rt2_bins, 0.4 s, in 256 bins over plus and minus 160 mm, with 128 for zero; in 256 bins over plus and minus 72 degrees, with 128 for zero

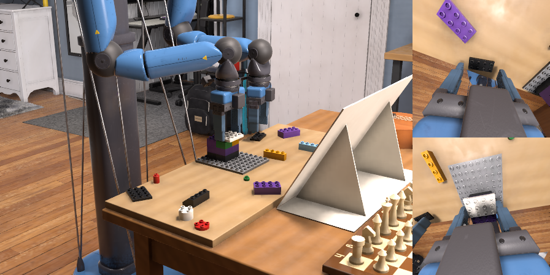R 335 0 99, 0 0 -100, 0 -100 0, 63. L 292 218 64, 0 0 -100, 24 -97 0, 76. Base. Camera 1198 -1174 561, -59 74 -31, 78 62 -1

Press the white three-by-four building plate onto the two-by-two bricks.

0 128 128 121 128 128 128 111 128 128 128 128 128 128 50 128 128 128
